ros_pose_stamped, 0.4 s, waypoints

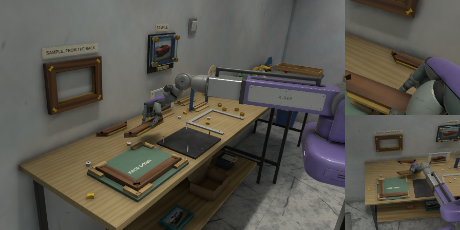R 761 98 95, 5 44 -90, 97 -24 -6, 11, tips 15 25 122, 15 69 123, 7 32 70, -8 28 65, -17 31 57. Base. Camera 309 1113 578, 30 -88 -37, -94 -35 6
pose: {position: {x: 0.7606, y: 0.0984, z: 0.0947}, orientation: {x: -0.770, y: -0.596, z: -0.161, w: 0.163}}
gripper: {position: 0.0110}
thumb: {thumb_x: 0.0149, thumb_y: 0.0246, thumb_z: 0.1215}
index: {index_x: 0.0148, index_y: 0.0689, index_z: 0.1229}
middle: {middle_x: 0.0071, middle_y: 0.0323, middle_z: 0.0704}
ring: {ring_x: -0.0081, ring_y: 0.0285, ring_z: 0.0647}
little: {little_x: -0.0170, little_y: 0.0310, little_z: 0.0566}
base: {forward: 0.0000, left: 0.0000, turn_left: 0.000}

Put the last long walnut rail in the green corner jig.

pose: {position: {x: 0.7754, y: 0.2489, z: 0.0806}, orientation: {x: -0.770, y: -0.601, z: -0.151, w: 0.156}}
gripper: {position: 0.0000}
thumb: {thumb_x: 0.0159, thumb_y: 0.0357, thumb_z: 0.1184}
index: {index_x: 0.0161, index_y: 0.0576, index_z: 0.1210}
middle: {middle_x: 0.0070, middle_y: 0.0322, middle_z: 0.0707}
ring: {ring_x: -0.0083, ring_y: 0.0286, ring_z: 0.0635}
little: {little_x: -0.0165, little_y: 0.0310, little_z: 0.0574}
base: {forward: 0.0001, left: 0.0000, turn_left: 0.000}
